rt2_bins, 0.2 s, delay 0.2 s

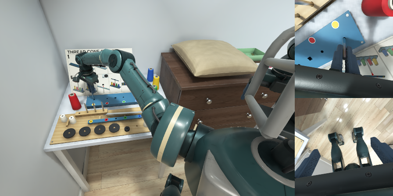R 352 -21 1063, 0 0 -100, 0 -100 0, 110. L 225 781 856, 0 0 -100, 9 100 0, 7. Base. Camera -216 168 1417, 66 35 -66, 50 -87 4

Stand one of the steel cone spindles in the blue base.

0 128 128 128 128 128 128 0 128 128 126 128 128 128 255 128 128 128
